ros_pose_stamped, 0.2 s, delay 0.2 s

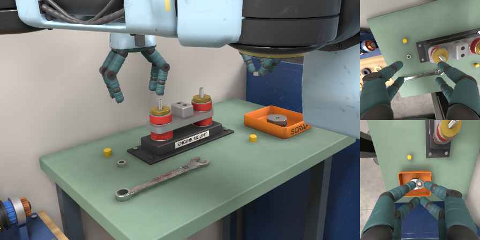R 422 -191 154, 0 0 -100, 100 -4 0, 14, tips 19 -15 131, 19 15 131, -19 7 130, -19 -8 130. L 486 117 151, 0 0 -100, -22 -98 0, 66, tips 18 42 130, 19 -41 131, -19 -41 131, -19 41 131. Base. Camera -119 495 346, 73 -59 -35, -64 -77 -4
right_pose: {position: {x: 0.4221, y: -0.1914, z: 0.1541}, orientation: {x: -0.721, y: -0.693, z: 0.001, w: 0.001}}
right_gripper: {position: 0.0138}
right_thumb: {thumb_x: 0.0186, thumb_y: -0.0147, thumb_z: 0.1307}
right_index: {index_x: 0.0186, index_y: 0.0153, index_z: 0.1311}
right_middle: {middle_x: -0.0186, middle_y: 0.0069, middle_z: 0.1302}
right_ring: {ring_x: -0.0186, ring_y: -0.0080, ring_z: 0.1302}
left_pose: {position: {x: 0.4862, y: 0.1168, z: 0.1506}, orientation: {x: 0.994, y: -0.111, z: 0.002, w: 0.002}}
left_gripper: {position: 0.0662}
left_thumb: {thumb_x: 0.0183, thumb_y: 0.0416, thumb_z: 0.1304}
left_index: {index_x: 0.0186, index_y: -0.0409, index_z: 0.1307}
left_middle: {middle_x: -0.0186, middle_y: -0.0412, middle_z: 0.1307}
left_ring: {ring_x: -0.0186, ring_y: 0.0413, ring_z: 0.1307}
base: {forward: 0.0000, left: 0.0000, turn_left: 0.000}

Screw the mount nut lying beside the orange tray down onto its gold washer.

right_pose: {position: {x: 0.4222, y: -0.1915, z: 0.1541}, orientation: {x: -0.721, y: -0.693, z: 0.001, w: 0.001}}
right_gripper: {position: 0.0000}
right_thumb: {thumb_x: 0.0186, thumb_y: -0.0127, thumb_z: 0.1302}
right_index: {index_x: 0.0186, index_y: 0.0119, index_z: 0.1301}
right_middle: {middle_x: -0.0186, middle_y: 0.0060, middle_z: 0.1298}
right_ring: {ring_x: -0.0186, ring_y: -0.0074, ring_z: 0.1299}
left_pose: {position: {x: 0.4836, y: 0.1618, z: 0.1303}, orientation: {x: 0.898, y: -0.440, z: 0.000, w: -0.001}}
left_gripper: {position: 0.0667}
left_thumb: {thumb_x: 0.0188, thumb_y: 0.0420, thumb_z: 0.1304}
left_index: {index_x: 0.0186, index_y: -0.0410, index_z: 0.1307}
left_middle: {middle_x: -0.0186, middle_y: -0.0419, middle_z: 0.1307}
left_ring: {ring_x: -0.0186, ring_y: 0.0424, ring_z: 0.1307}
base: {forward: -0.0001, left: 0.0000, turn_left: 0.000}
